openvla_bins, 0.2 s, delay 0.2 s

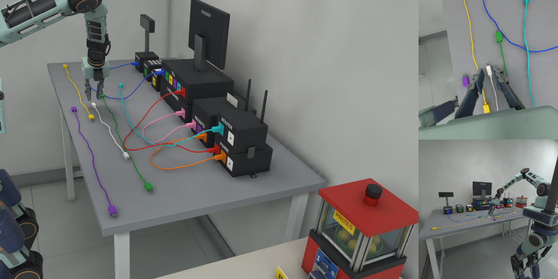R -470 -182 1668, -26 61 75, 89 -15 43, 26. Base. Camera 1547, 8 -89 -46

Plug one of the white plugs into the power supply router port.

128 136 132 128 126 127 48 128 128 128
